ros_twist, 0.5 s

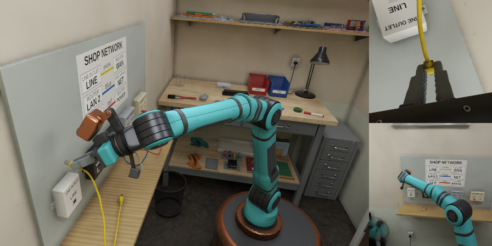R 738 622 293, 86 15 -49, -10 99 13, 13. Camera 411 1151 713, 9 -89 -44, -99 -13 7

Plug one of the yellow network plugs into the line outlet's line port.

twist: {linear: {x: -0.031, y: -0.001, z: -0.179}, angular: {x: -0.22, y: 0.50, z: -0.12}}
gripper: {position: 0.000}
